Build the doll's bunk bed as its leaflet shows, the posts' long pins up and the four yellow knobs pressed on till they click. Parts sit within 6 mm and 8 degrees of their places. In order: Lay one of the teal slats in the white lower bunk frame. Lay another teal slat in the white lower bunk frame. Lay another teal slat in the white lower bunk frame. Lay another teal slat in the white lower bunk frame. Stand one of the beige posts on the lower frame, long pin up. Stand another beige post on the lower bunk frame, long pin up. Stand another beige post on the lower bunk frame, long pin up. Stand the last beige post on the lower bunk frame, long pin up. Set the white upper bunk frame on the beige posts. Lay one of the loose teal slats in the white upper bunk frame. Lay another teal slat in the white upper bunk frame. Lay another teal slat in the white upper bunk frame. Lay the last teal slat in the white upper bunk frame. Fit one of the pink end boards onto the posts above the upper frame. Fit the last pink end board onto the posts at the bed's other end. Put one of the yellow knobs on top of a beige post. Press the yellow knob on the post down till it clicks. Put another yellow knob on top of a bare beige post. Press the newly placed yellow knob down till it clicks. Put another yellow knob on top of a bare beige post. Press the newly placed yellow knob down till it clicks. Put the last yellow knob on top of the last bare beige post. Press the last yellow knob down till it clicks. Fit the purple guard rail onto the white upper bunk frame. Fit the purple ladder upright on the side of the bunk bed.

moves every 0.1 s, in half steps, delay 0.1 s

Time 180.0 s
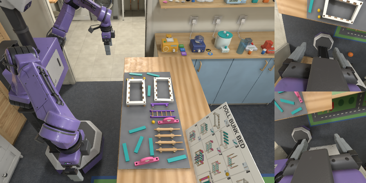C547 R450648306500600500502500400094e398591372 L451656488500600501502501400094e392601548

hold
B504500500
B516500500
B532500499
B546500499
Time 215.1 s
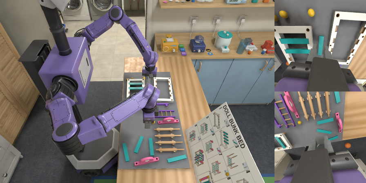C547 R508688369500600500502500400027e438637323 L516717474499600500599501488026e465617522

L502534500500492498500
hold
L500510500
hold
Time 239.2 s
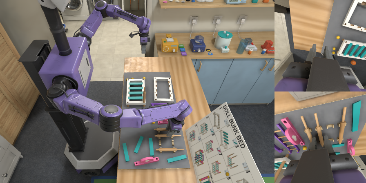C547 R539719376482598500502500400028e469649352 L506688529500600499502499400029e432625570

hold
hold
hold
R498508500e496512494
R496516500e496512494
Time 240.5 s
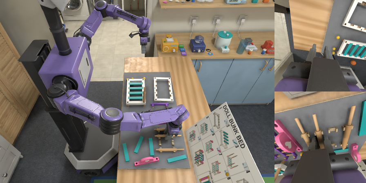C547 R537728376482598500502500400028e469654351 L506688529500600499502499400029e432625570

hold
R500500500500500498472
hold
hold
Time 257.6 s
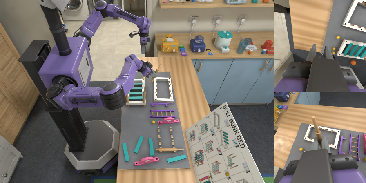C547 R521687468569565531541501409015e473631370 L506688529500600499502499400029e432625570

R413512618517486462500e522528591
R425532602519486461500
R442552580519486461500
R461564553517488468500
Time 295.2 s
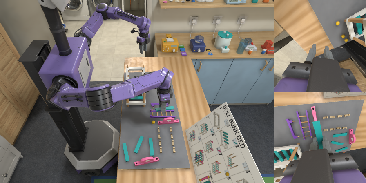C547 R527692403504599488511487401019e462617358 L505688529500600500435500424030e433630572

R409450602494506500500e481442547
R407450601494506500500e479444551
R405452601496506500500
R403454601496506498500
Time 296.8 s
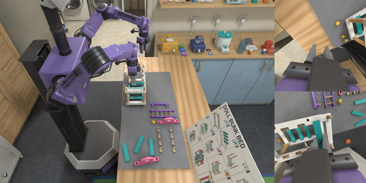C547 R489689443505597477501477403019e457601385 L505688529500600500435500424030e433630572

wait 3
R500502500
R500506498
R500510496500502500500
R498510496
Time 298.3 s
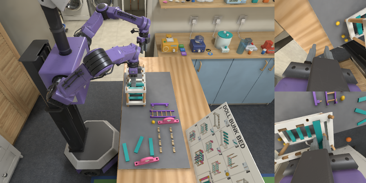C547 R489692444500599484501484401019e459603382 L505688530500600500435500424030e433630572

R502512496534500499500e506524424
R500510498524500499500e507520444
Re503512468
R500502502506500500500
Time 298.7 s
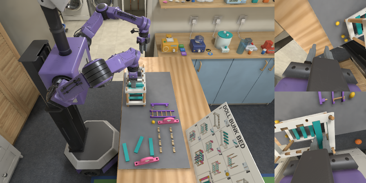C547 R489693443500600499501499400019e460606372 L506688529500600500435500424030e433630572

hold
hold
hold
R500500498500500500510
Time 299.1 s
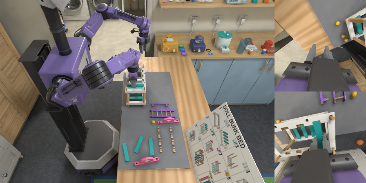C547 R489693443500600500501500400019e460607371 L505688529500600500435500424030e433630572

hold
hold
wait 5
R500488500
R500474498500498500503
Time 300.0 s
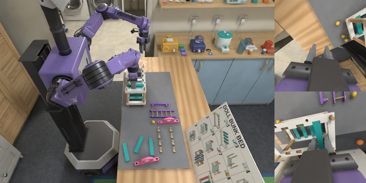C547 R489693443500600500501500400029e460607371 L505688529500600500435500424030e433630572

R502450482500490500500
R503436460500480500500
R508442422500468500500e470502421
R511458390500460500500e467520395
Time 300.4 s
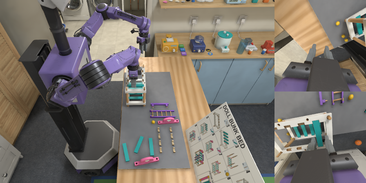C547 R490686440500600500507500400032e456605365 L505688530500600500435500424030e433630572

R512478366500458502500e463536379
R514492354500458502500e455546377
R514498352498458502500e451554381
R514500352498458500500
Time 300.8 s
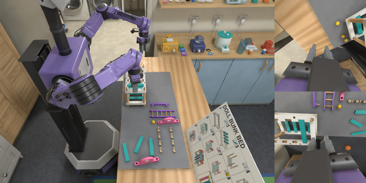C547 R492682420500600501529501404032e449611346 L505688529500600500435500424030e433630572

R514500352498458500500
R514502350498458500500
R514502350498458500500e434572414
R514504350498458500500e434576424
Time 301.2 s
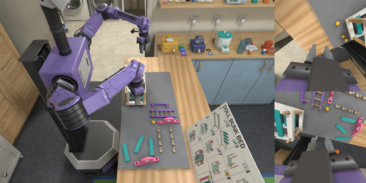C547 R494682397500600501550501413032e439621330 L505688529500600500435500424030e433630572

R514514352498456500500e436578434
R512528360498456500500e443578446
R511556378498452500500
R507584402498452500500
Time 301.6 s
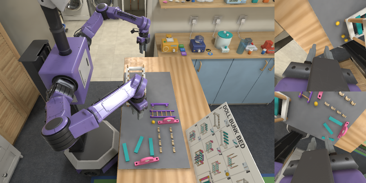C547 R496684374500600501569501427032e430634320 L505688529500600500435500424030e433630572

R506612434498452500500
R503630462498454500500
R502636484498458500500
R500632494498462500500
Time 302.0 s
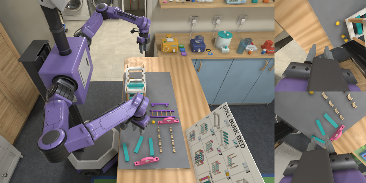C547 R497701364500600501585501447032e427642318 L505688529500600500435500424030e433630572

R498614498498468500500
R498594498498476498500
R498568500
R500546500500492498500
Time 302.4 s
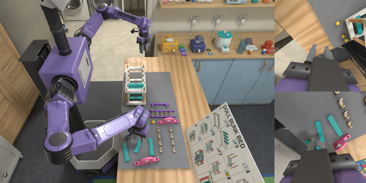C547 R497718363499600500592500462032e430644318 L505688529500600500435500424030e433630572

R500526500
hold
hold
hold
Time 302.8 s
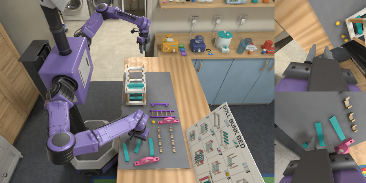C547 R497723363500600500593500464032e430645318 L505688529500600500435500424030e433630572

hold
R500508500
R502518502
R502530502
R502534500
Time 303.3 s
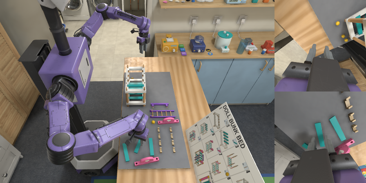C547 R497724363500600500593500464032e431645318 L505688529500600500435500424030e433630572

R500532500
R500524500
R500516500
hold
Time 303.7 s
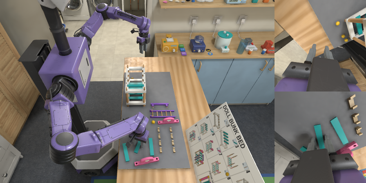C547 R497729363500600500593500464032e433645319 L505688529500600500435500424030e433630572

hold
R500500500500500500468
hold
hold
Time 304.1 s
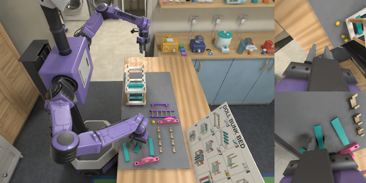C547 R497730364500600500593500464019e433645319 L505688529500600500435500424030e433630572

hold
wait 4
R500488500e496506498
R502472504500502500500
R514446516498510498500
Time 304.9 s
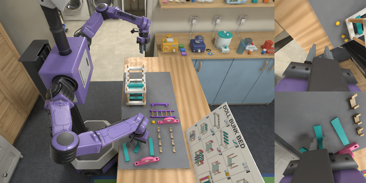C547 R498728364500600500593500464019e432646319 L505688529500600500435500424030e433630572

R527424531496520498500
R541404551494530498500
R548394565492536498500
R550390579492542496500
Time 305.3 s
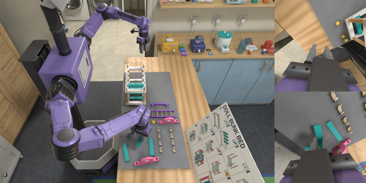C547 R503715370501600497588498452019e437639322 L505688529500600500435500424030e433630572

R548392589492544494500e568424564
R543398599492546492500e566426572
R537404609492546492500
R529412617494546492500
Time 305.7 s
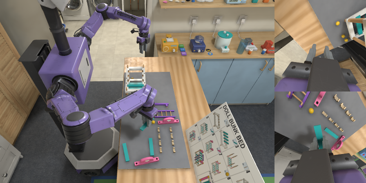C547 R510699384503600492573492432019e448627333 L505688529500600500435500424030e433630572

R521418623494546492500
R509428630496546492500e543428605
R500434634496546492500e535432609
R488446636496546492500e529440613
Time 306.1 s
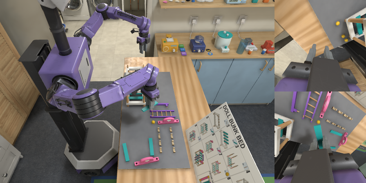C547 R512687404504599487554487417019e456615349 L505688529500600500435500424030e433630572

R478456639496544490500e521442617
R466468639496544490500e513448620
R456478639496542490500e505454622
R446492638496542492500e499462622
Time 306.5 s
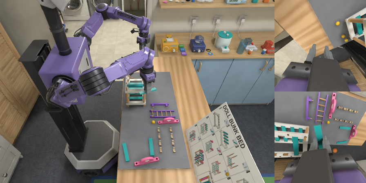C547 R508681426506598483531482407019e458606368 L505688529500600500435500424030e433630572

R438504632496540492500e495470622
R433518622496538494500
R435528610496534494500
R442534588498528496500
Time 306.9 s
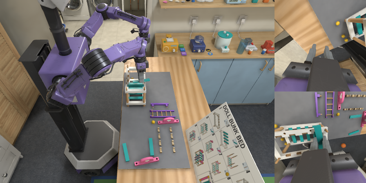C547 R498682446505598479510478403019e457602387 L505688529500600500435500424030e433630572

R454536565498520496500
R471534539500512498500
R485528520
R494520506e508510506
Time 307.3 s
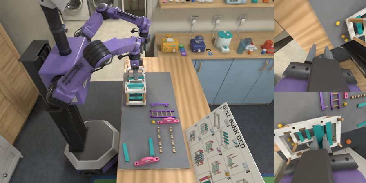C547 R492688454505597477501477403019e456602397 L505688529500600500435500424030e433630572

hold
R500504500
hold
hold
hold
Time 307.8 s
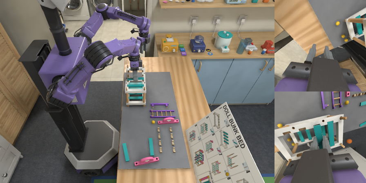C547 R492689455505597478501478403019e457603397 L505688529500600500435500424030e433630572

hold
R500502498
R500506498
R500512498
R498512498500502500500
R496508498
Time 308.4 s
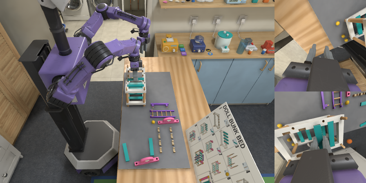C547 R492690454505597478501478403019e457603397 L505688529500600500435500424030e433630572

R496506498500500502500
R496504498500500508500
R498504500500500510500
R500504502
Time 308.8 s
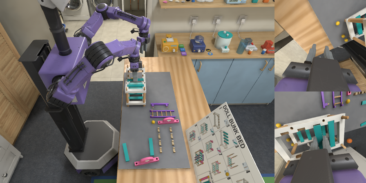C547 R492691454502597478501478403019e458604397 L505688529500600500435500424030e433630572

R502504504510500504500
R500506504526500501500
R500508500536500501500e514506426
R500510498536500501500e516510424
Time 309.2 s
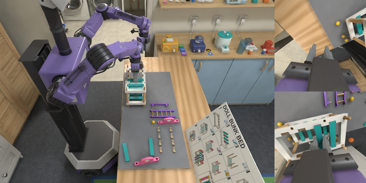C547 R492692455500599487501487401019e460605392 L505688530500600500435500424030e433630572

R500510498528500501500
R500508500518500500500
hold
hold
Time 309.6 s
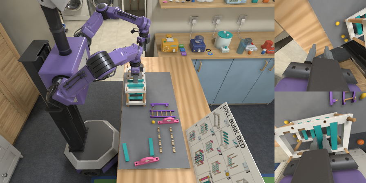C547 R492693455500600500501500400019e461606384 L505688529500600500435500424030e433630572

hold
hold
R502502498500500500510
hold
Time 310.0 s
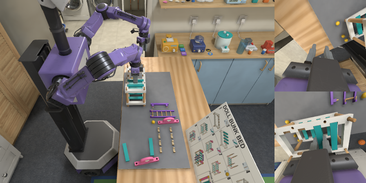C547 R492693455500600500501500400029e461606383 L505688529500600500435500424030e433630572

R500500500
hold
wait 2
R500488500
R502474498500502500503
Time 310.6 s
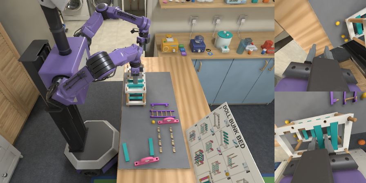C547 R492693455500600500501500400029e461606383 L505688529500600500435500424030e433630572

R504452486500510500500
R507440468500520500500
R514444434500532500500e467474447
R521458401500540500500e464478427
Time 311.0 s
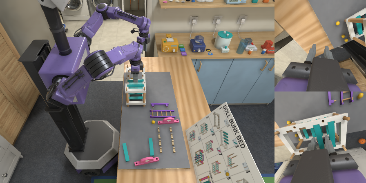C547 R493686452500600500495500400032e457602380 L505688529500600500435500424030e433630572

R529476377500546500500e464486413
R532488363500548500500e462490411
R532496359498548500500e462496411
R532498357498546502500e462502415
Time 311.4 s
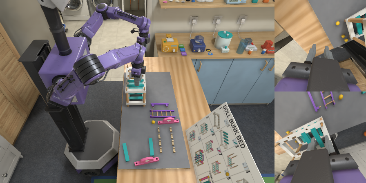C547 R497682434500600501472501404032e451600366 L505688529500600500435500424030e433630572

R532500357498546502500e460506419
R534500357500546500500e460510423
R534502355498546500500e458512429
R532502355498546500500e460514435
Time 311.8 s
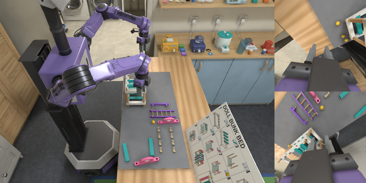C547 R502682412500600501449501414032e445602353 L505688529500600500435500424030e433630572

R532500355498546500500e462516441
R534500357498546500500e465518445
R534502355498546500500e469518451
R534506357498548500500e475520457
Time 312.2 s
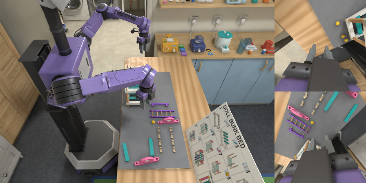C547 R507682389500600501429501430032e439604344 L505688529500600500435500424030e433630572

R530518365498548500500e481520464
R529532377498550500500e491522470
R523558399498550500500e503524480
R518582421498550500500e516526486
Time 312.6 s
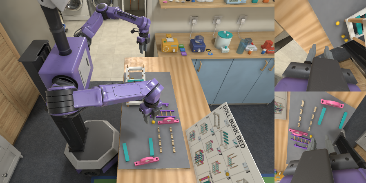C547 R512685369500600501413500450032e437608338 L505688529500600500435500424030e433630572

R513608450498550500500e528528495
R507626470498548500500e538530501
R504630486500546498500e544530509
R500626494500540498500e544530511
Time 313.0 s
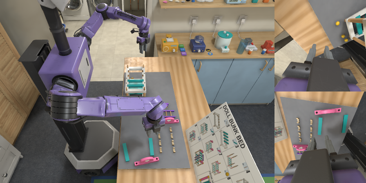C547 R514701361499600500403499475032e442612338 L505688529500600500435500424030e433630572

R500610498500532498500e540528511
R498590500500524498500e536526511
R500564502500516500500e526520507
R500544500
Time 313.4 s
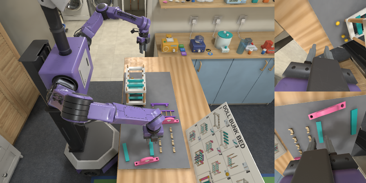C547 R514718360500600500400500493032e448617340 L505688529500600500435500424030e433630572

R500524502
hold
hold
hold
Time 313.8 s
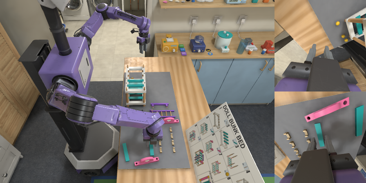C547 R514722360500600500400500495032e450618340 L505688529500600500435500424030e433630572

hold
R500510500
R502518502
R502530502
R502534502500498498500
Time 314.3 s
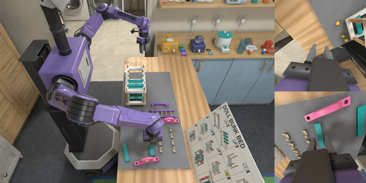C547 R515725361500600500400500495032e451619341 L505688529500600500435500424030e433630572

R500532500
R498526500
R498516500500500500500
hold
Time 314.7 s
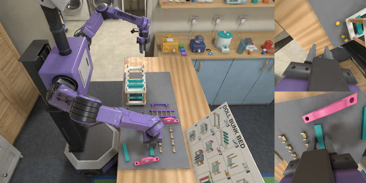C547 R515729361500600500400500495032e453621341 L505688529500600500435500424030e433630572

hold
R500500500500500500468
hold
hold
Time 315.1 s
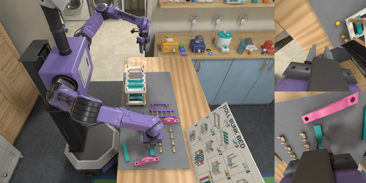C547 R515730361500600500400500495019e453621341 L505688529500600500435500424030e433630572

hold
R500500500
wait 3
R500488500
R502472504498498500500e490490496
R507446520498492500500
R513424540496484500500
